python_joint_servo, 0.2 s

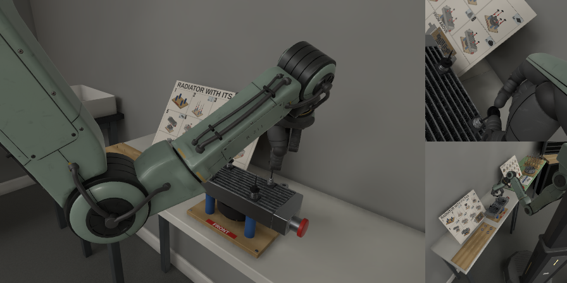R joints -26 18 107 30 -100 -43, 501 328 162, 1 1 -100, 16 99 1, 6, tips 23 37 129, 24 71 131, 8 53 81, -13 49 72. Torso joints 735. Base. Camera 384 -228 445, -5 92 -39, 100 7 4
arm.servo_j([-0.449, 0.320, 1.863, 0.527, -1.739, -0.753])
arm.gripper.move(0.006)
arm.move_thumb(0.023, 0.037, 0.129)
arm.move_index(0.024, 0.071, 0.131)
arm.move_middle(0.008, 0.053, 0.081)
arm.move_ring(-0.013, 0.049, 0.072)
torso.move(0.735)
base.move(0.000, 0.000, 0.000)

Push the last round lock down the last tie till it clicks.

arm.servo_j([-0.449, 0.316, 1.858, 0.526, -1.730, -0.758])
arm.gripper.move(0.000)
arm.move_thumb(0.023, 0.040, 0.127)
arm.move_index(0.024, 0.068, 0.129)
arm.move_ring(-0.013, 0.050, 0.072)
